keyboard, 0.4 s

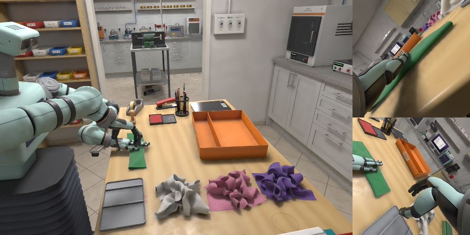R -176 397 659, 0 100 0, 89 0 46, 44, tips 13 11 104, 18 68 106, 3 68 105. L -207 566 848, 41 91 8, -89 42 -17, 23, tips 47 -87 62, 22 -120 81, 3 -126 89. Base. Camera 1448, -1 41 91, 100 3 0

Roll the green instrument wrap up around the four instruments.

L> d1 f4 l2 x1
